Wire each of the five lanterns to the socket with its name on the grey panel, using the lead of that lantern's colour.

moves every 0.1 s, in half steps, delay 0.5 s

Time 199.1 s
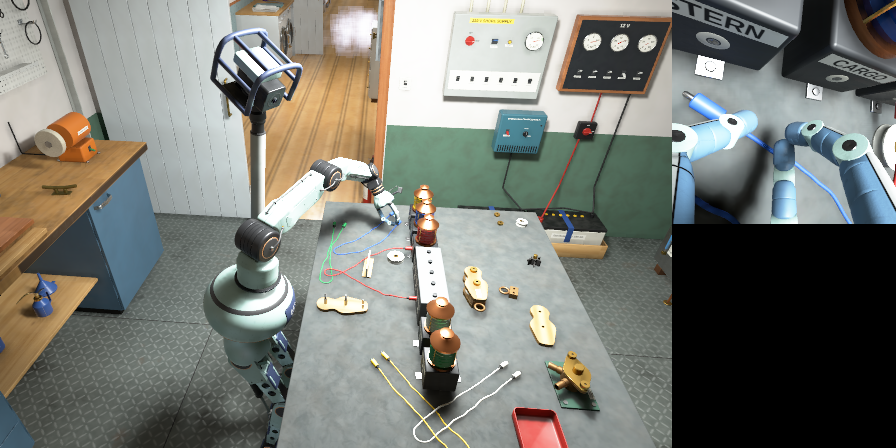C535 R569785671551578463459484410018t500468646i509505646m492505647e491706628

R501502502494486492500
R501500502490476485500
R501500502488466481500
R501502502487456482500
R503502501488452484500
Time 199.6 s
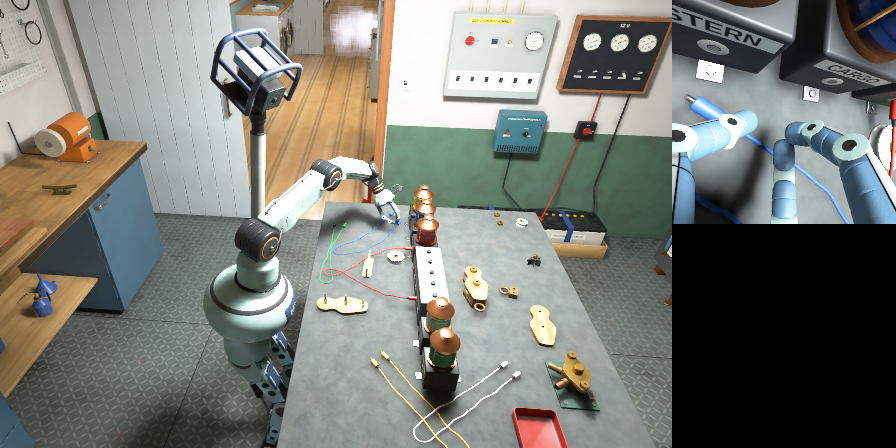C535 R569784671551578463459484410018t500468646i509505646m492505647e491705627

R502500499491448487500
R502500499494448492500
R504500498496448497500
R504500500498446501500
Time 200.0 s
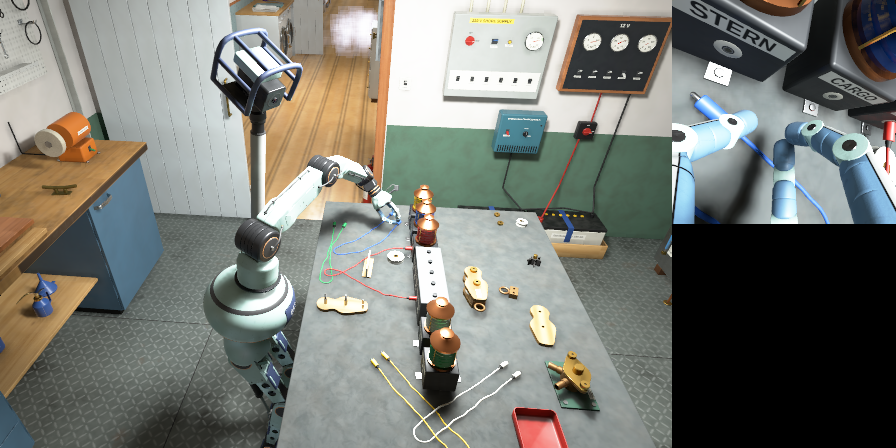C535 R570784672565570469474482405018t500468646i509505646m492505647e489700627

R506498499499446503500
R507498501501448506500
R507498501498450510500
R507500501497450513500
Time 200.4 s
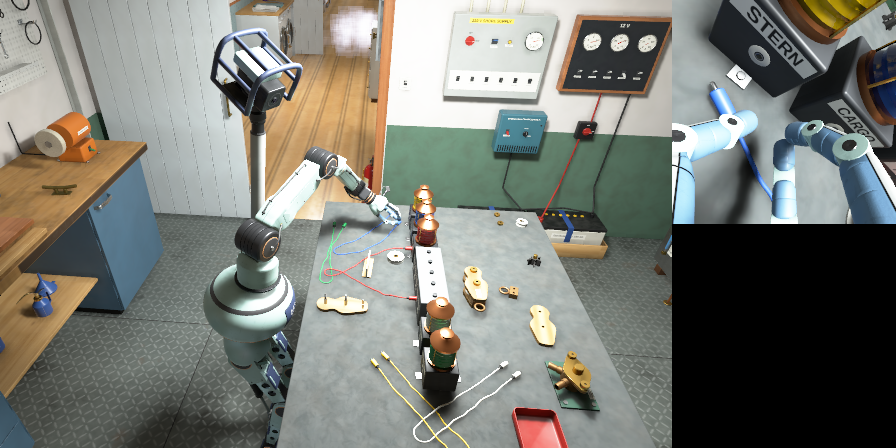C535 R570784672579561491509475403018t500468646i509505646m492505647e487689623

R508498503497454517500
R509498505496460524500
R512496505499468530500
R512498507501478533500
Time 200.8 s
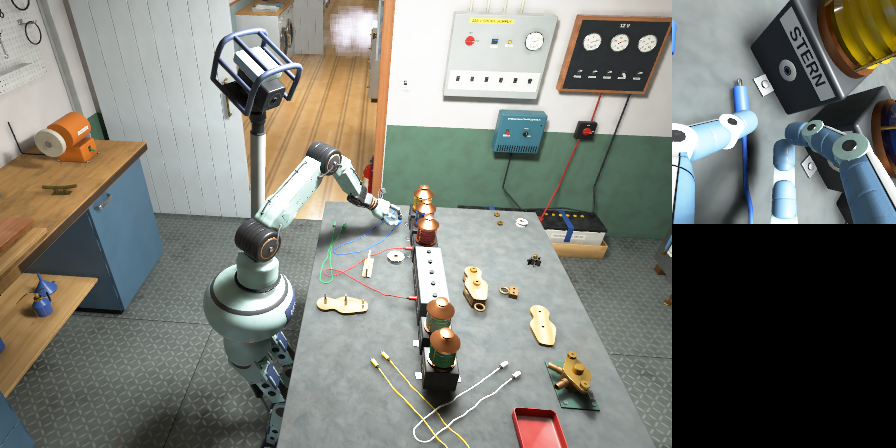C535 R571784673575563522546475415018t500468646i509505646m492505647e491681613

R511498508501484524500
R507498505497486513500
R503498505498492505500
hold
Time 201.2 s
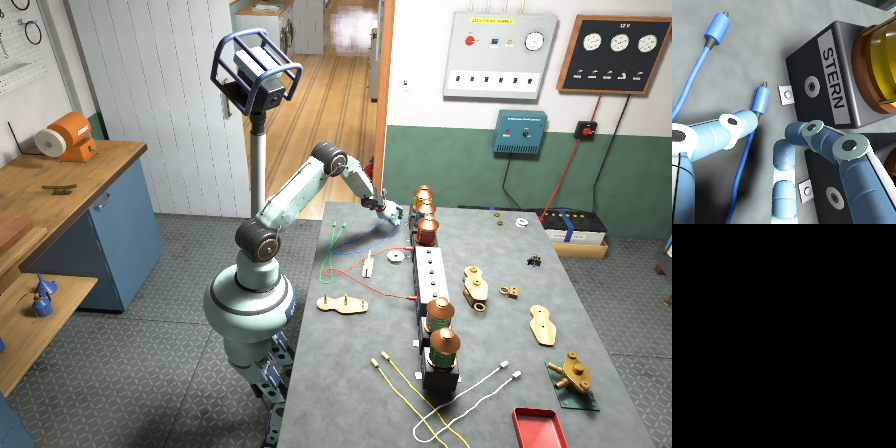C535 R571785674554572542575481436018t500468646i509505646m492505647e496678605

hold
hold
R507508510
R512516521
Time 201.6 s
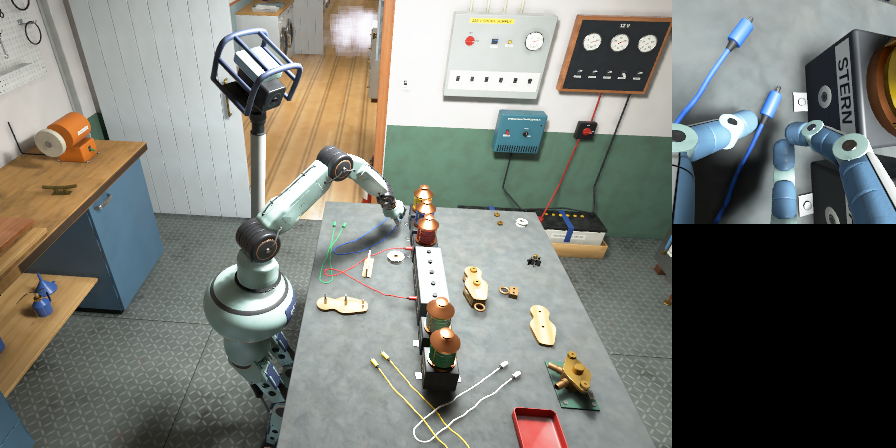C535 R572785675535581547585494447018t500468646i509505646m492505647e500680602

R516528528
R515538526500502500500
R510534515
R504526507
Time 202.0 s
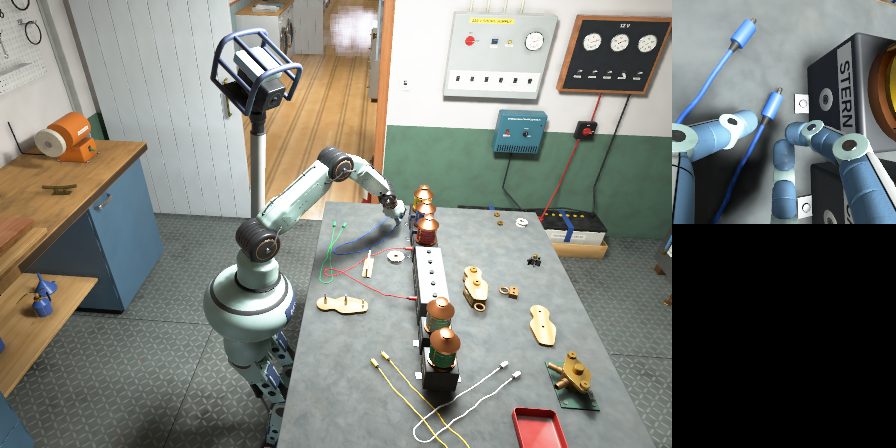C535 R573785676534581547585495448018t500468646i509505646m492505647e500681602

R501520502
R500518500
R500510500m499500500
Rm496501501
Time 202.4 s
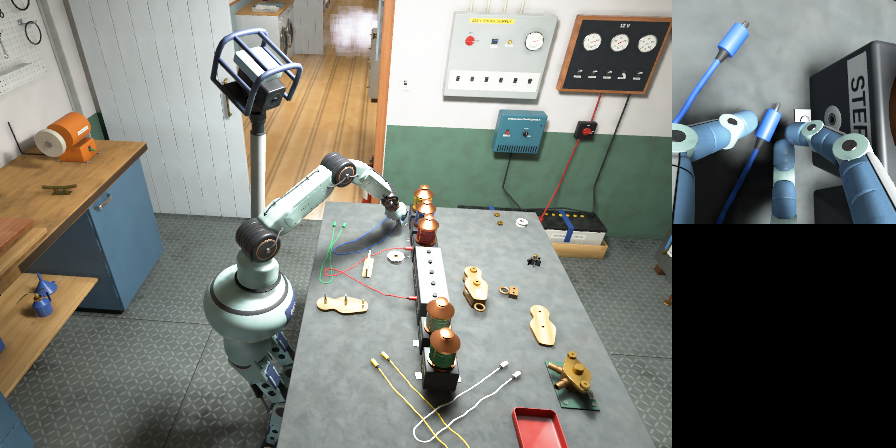C535 R576792681534582547585495447018t500468646i509505646m492505647e503688606

Rt500501501m494502502
Rt500502501m491503502
Rt500504500i496498500m502498501
R500510500t500505500m502498501
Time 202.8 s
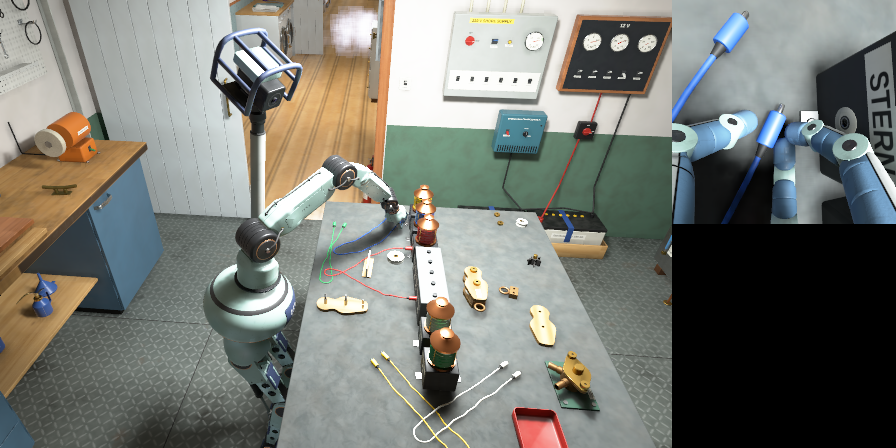C535 R576795681534581547585495447017t500468646i509505647m494504646e504692607

R500512500t500505500i495498500m502498501
R502512499t500505500i496498499m502498500
R502514499t500505500
R502518499t500505500
R502520499t500505500
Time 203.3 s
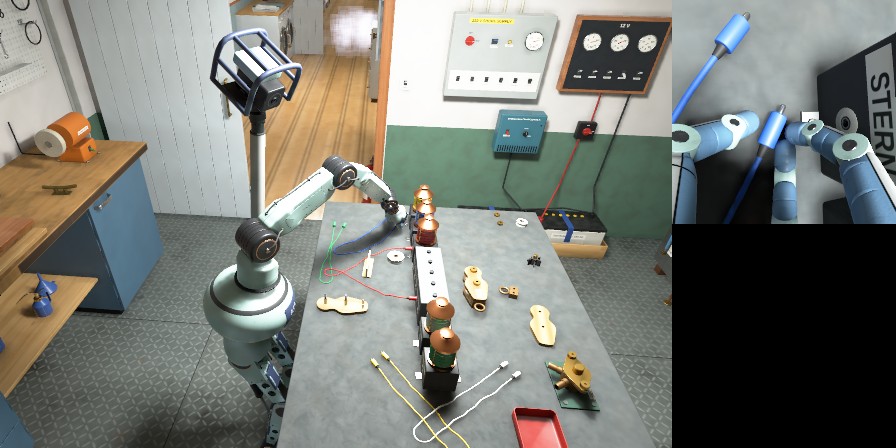C535 R576795682534581547585495447017t500469647i508505647m493505645e504692607

R502522499t500505500
Rt500505498i491496495m506496496
Rt500515494i478489485m518489487
Rt500524488i468483473m528483475
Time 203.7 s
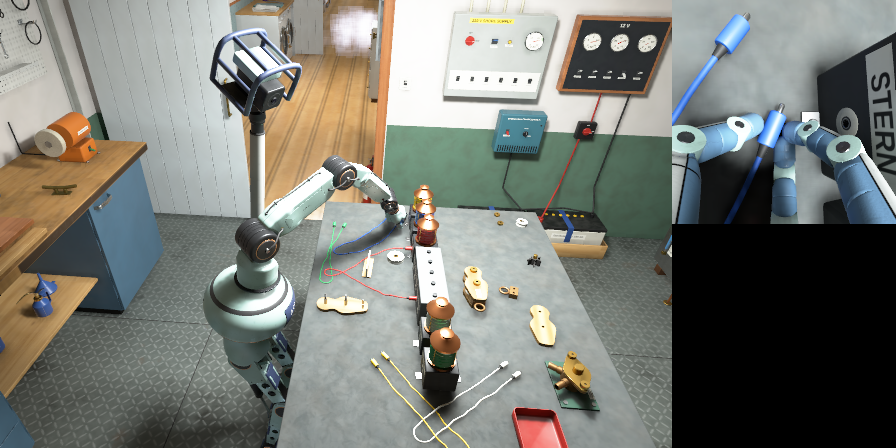C535 R576795682534581548585496447011t500473647i508503648m495503647e504692607

Rt500526486i465483468m531482471
Ri466483469
R501516497t500524488i467484471m529483473
R500506496t500522490i468485473m527484476
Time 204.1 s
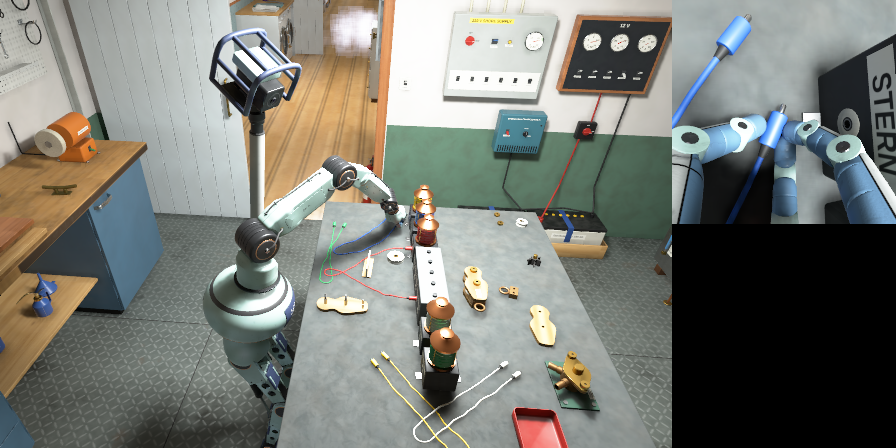C535 R576795682534581548585496447010t500475647i508503648m496504646e504692607

R498492496497500499500t500521490i470485474m526485477
R494470496502506499500t500520491i470486476m525485478
R488446495508512498500t500517492i473487479m523486481
R477434480508518489500t500513495i478490485m517489487
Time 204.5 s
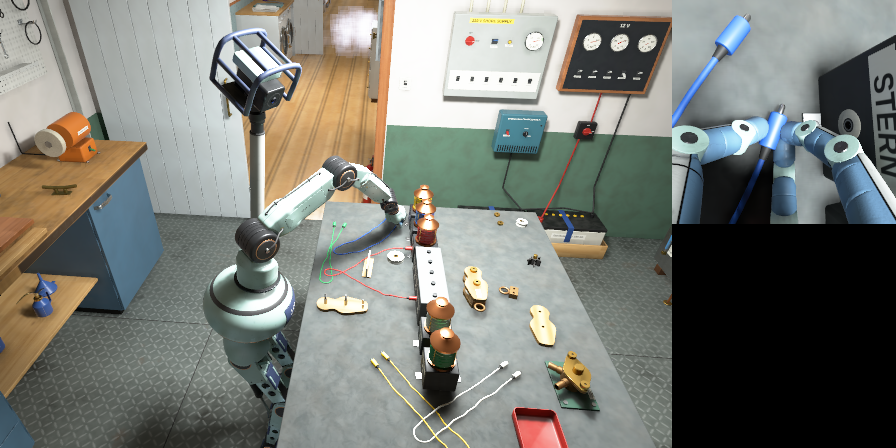C535 R576796682534581548585496447005t500478645i507501647m497502645e504692607

R470434466505524479500
R466450454505532479500i477490484m519489486
R466472445503540483500t500516493i475489481m521488483
R472490449501544493500t500518492i473487479m523486481
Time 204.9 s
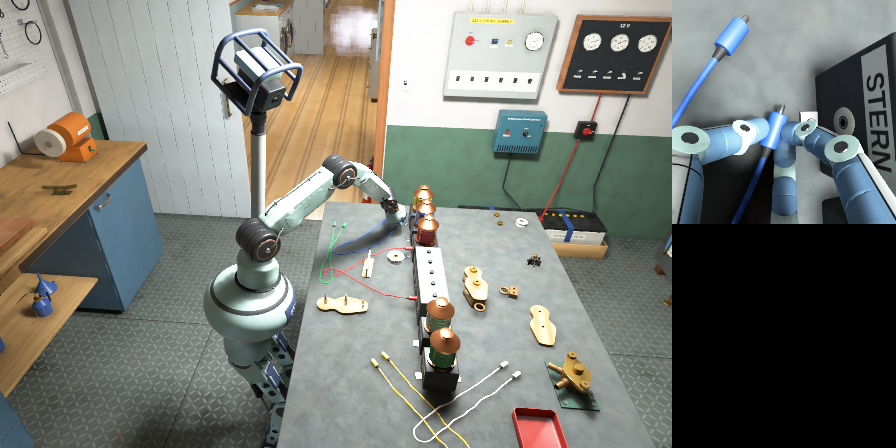C535 R576793681535581548584496445006t500478645i507501647m497502646e503689606

R479500461503546501500t500519491i472487478m524486480
R484504468503548505500
R486506467502550508500
R488508468500550509500
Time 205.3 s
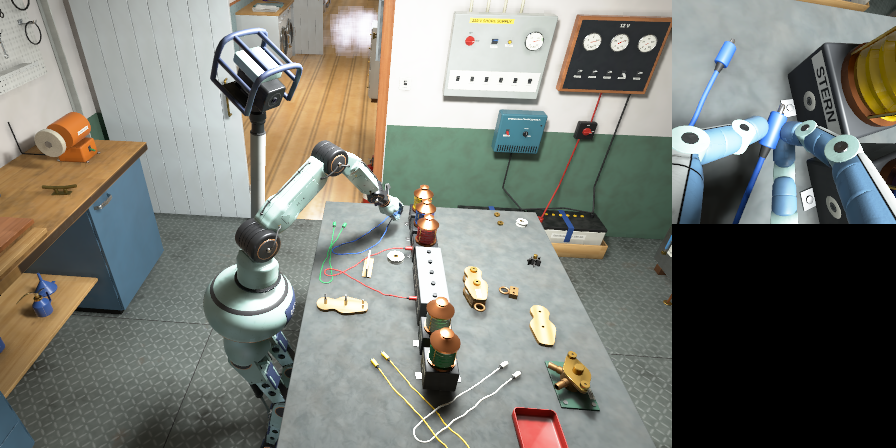C535 R570779675552572545572491431006t500477645i507501647m496502646e494674603

R492510466499550512500
R499516467499550516500
R507522470501548515500
R517528476502536513500t500516493i475488481m521487483
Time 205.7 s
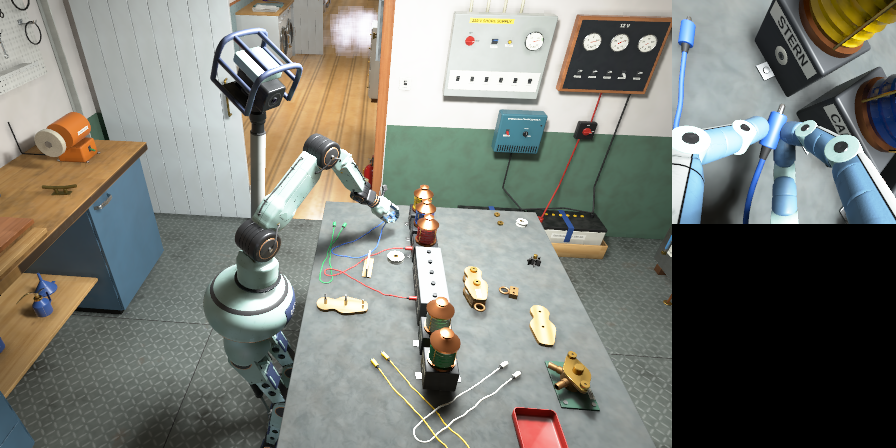C535 R566778665566571526544492411006t500478645i507501647m497502646e488670604

R524530486502524508500t500512495i479491485m517490487
R525526492500512504500i479491486
R521520496
R513510498
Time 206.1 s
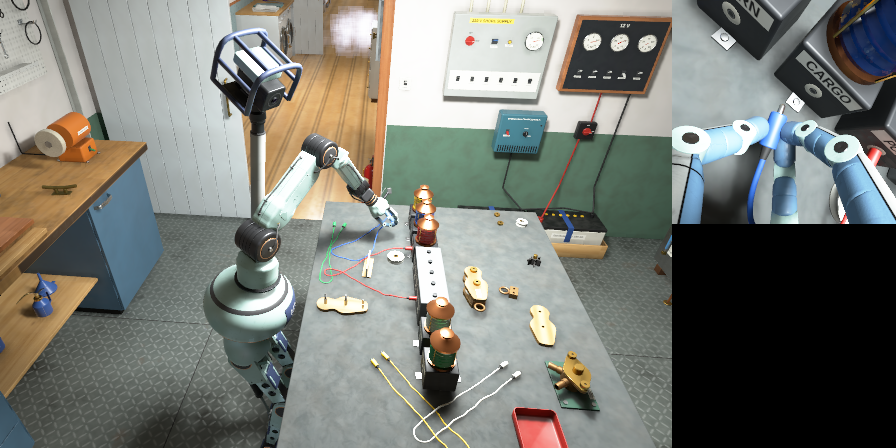C535 R565780657565576501509494401006t500478645i507501647m497503646e487672608

R504504500502500499500
R500500500
hold
R502500499t500513495i479490485
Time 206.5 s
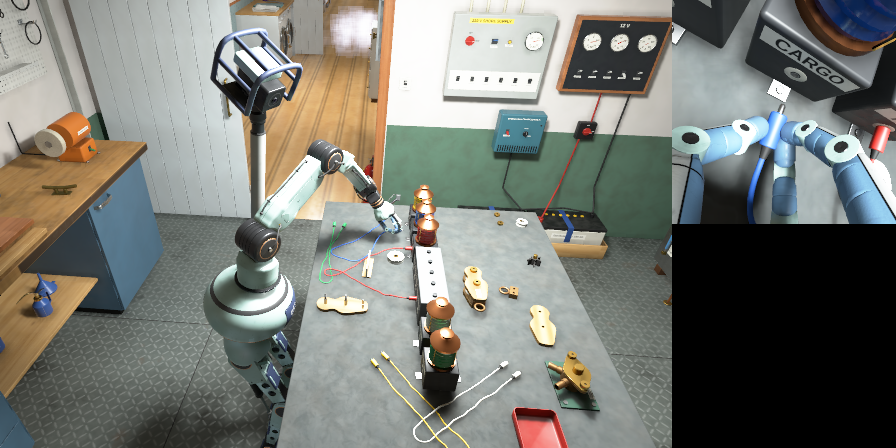C535 R569786653558581489490495401006t500477645i507501647m496503646e492678610

R511500499500502500500i478490485m518489487
R519500497499504498500
R520500499501502497500m518489486
R518500500501502497500
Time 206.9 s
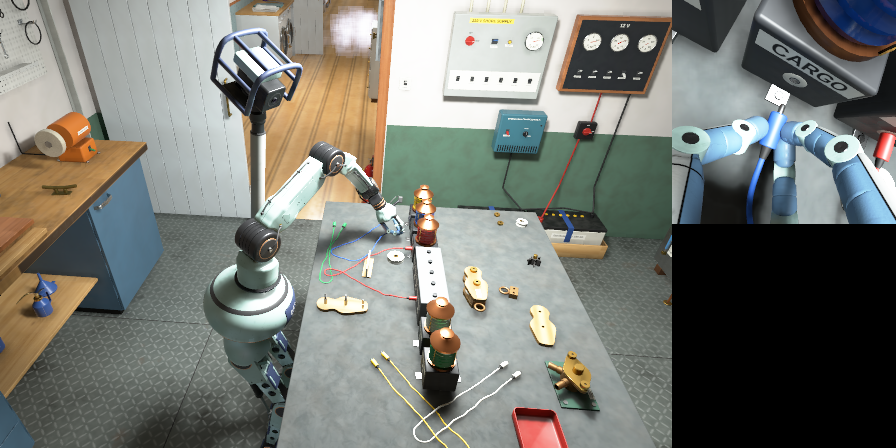C535 R571787653558581490489495401006t500477645i507501647m496503646e493680610

R514500497t500514494
R511500499
R509500500
R506500499
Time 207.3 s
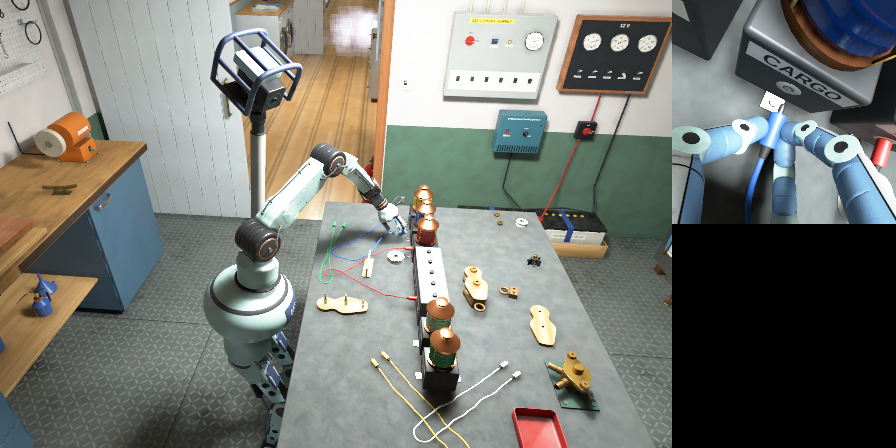C535 R574787652559580489488495401006t500477646i507501647m496503646e494681610

hold
R504500498t500516493i476489482m521488484
Rt500518491i474488479m523487481
Rt500520491i472486477m525485479
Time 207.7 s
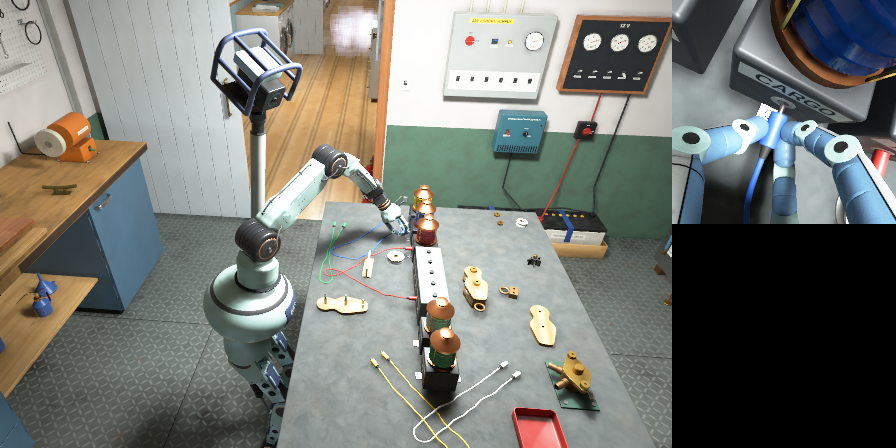C535 R576787652559580488487495401006t500477646i507501647m496502646e495682610

hold
Rt500519491
hold
R506500499
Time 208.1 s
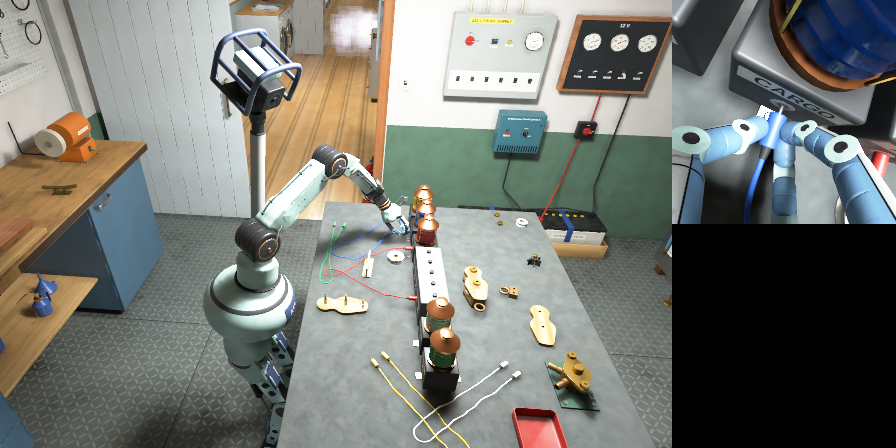C535 R577787652559580489487495401006t500477646i506501647m496502646e495683610

R509500500
R511500499
R513500498i472486477
hold
hold
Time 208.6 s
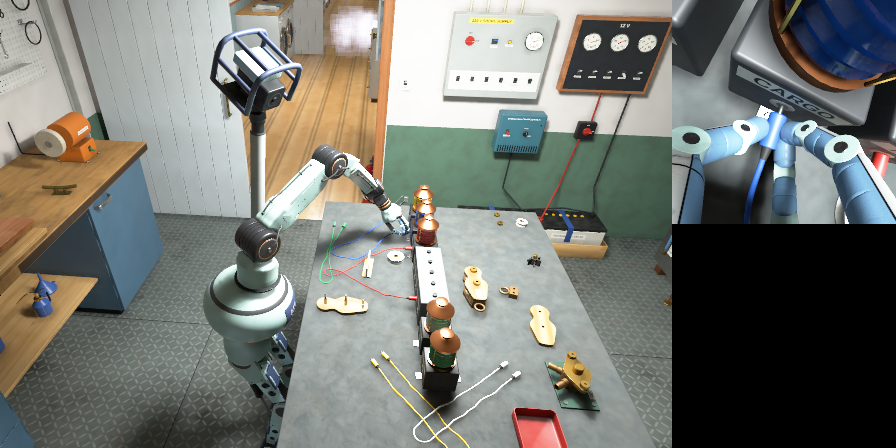C535 R577787652559580489487495401006t500478645i506501647m496503646e495683610

R506502499
R502502499
R500500500
R500500500
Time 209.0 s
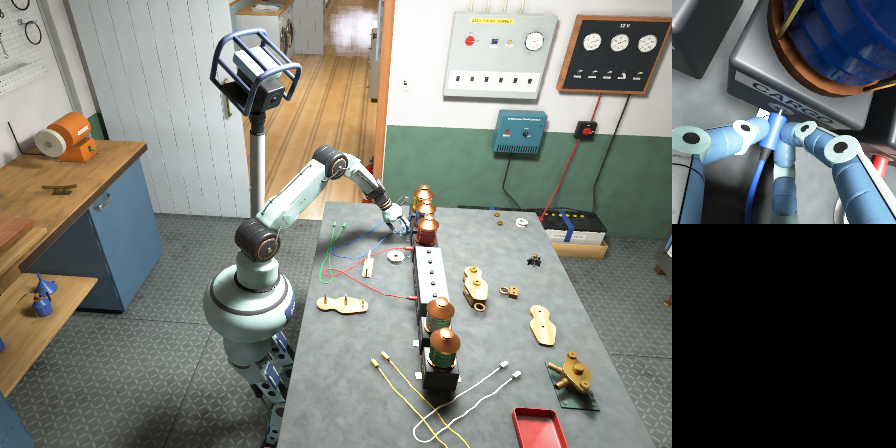C535 R578787652559580489487495401005t500478645i506501647m496503646e496683610

hold
hold
Rt500491500i504505500m494503501
Rt500489499
R500500500m494503501
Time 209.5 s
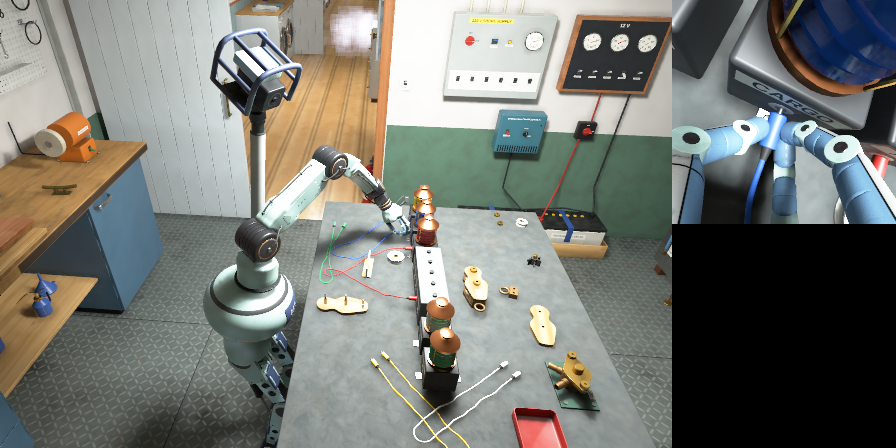C535 R578787652559580489487495401006t500478645i506501647m496503646e496683610

Rt500493500
Rt500500501m498501500
Rt500502502
Rt500503502
hold
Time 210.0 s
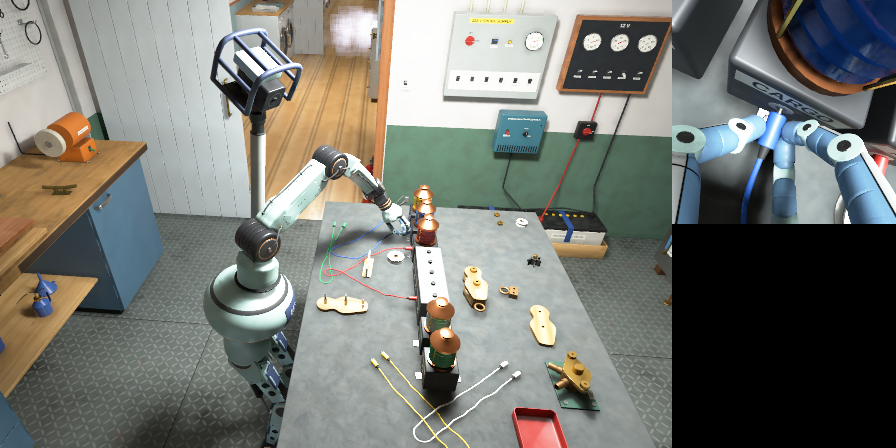C535 R578787652559580488487495401013t500473645i508503647m494504646e496683610

hold
hold
R492502502502504499500
R484502504504508498500
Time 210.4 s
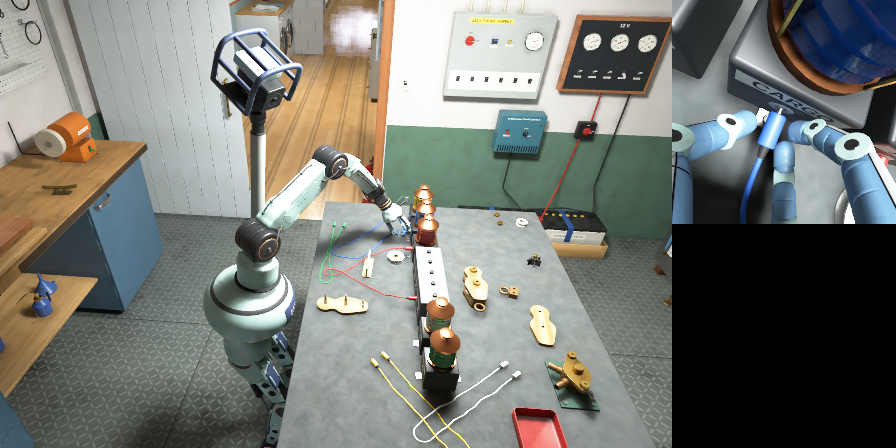C535 R578787652559580488487495401021t500468645i510506647m490506647e496683610

R478502504504512498500
R478504504504514498500
R479504508504512498500
R484504508504508498500
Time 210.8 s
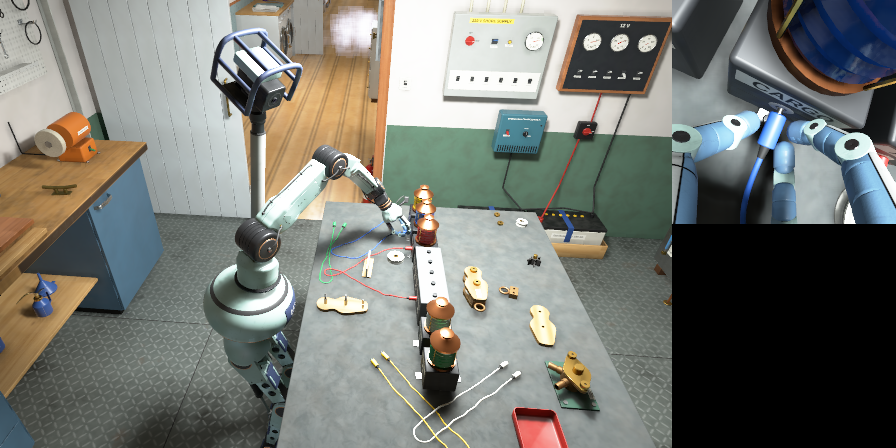C535 R577787652559580488487496401020t500470647i510506647m490506647e496683610

R491502504
R496500502500502500500
hold
hold
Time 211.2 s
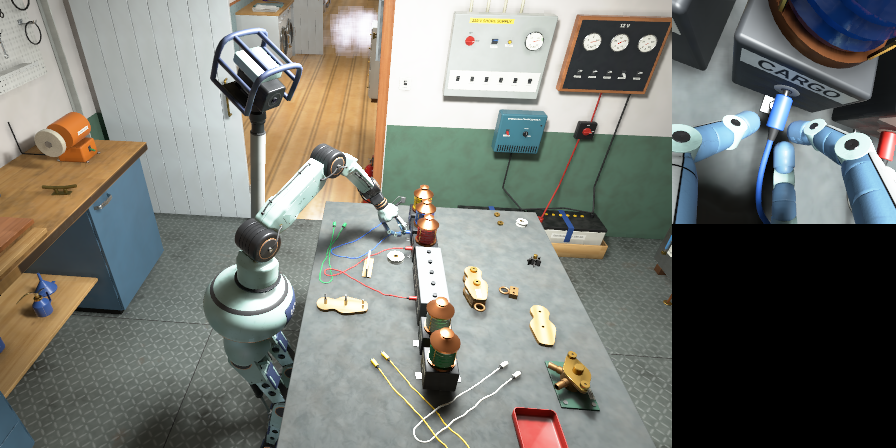C535 R573788653560579486478499402020t500470647i510506647m490506647e494683612

Rt500505500i495497500m504497500
hold
Rt500505500i495497500m505497500
Rt500505500i494497500m505497500
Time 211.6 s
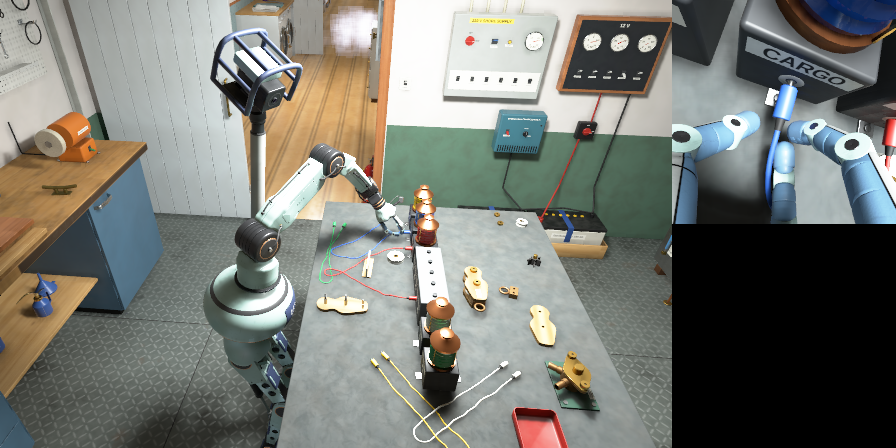C535 R571788654560579485475500403020t500470647i510506647m490506647e493683613

Rt500505500i494497499m506497499
Rt500505500i494497499m507497499
Rt500505500m507497498
Rt500505500
Rt500506500
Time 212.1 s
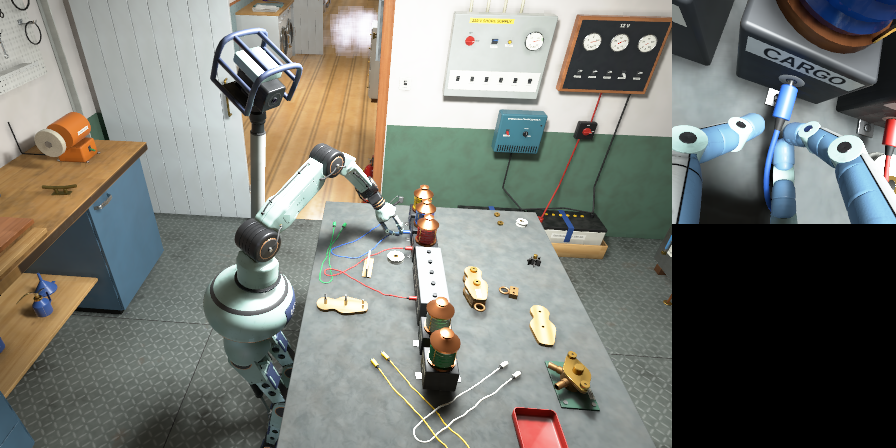C535 R571788654560579485475500403012t500474647i507504647m492504647e493683613

R502500499t500506500
R505498497t500502499i494498497
R508498498t500507496i487494492m514493492
R510498497
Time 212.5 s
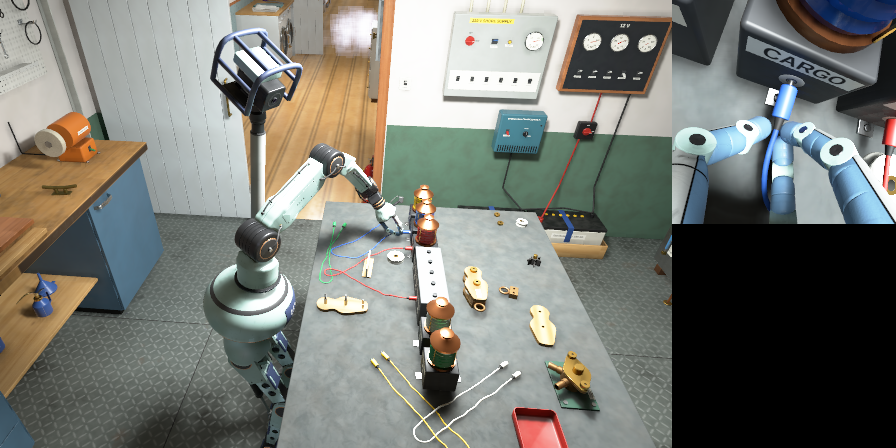C535 R571788654560579485475500403006t500480647i506502649m493502649e493683613

R513500498t500507497
R514500497
R517502498
R519500497
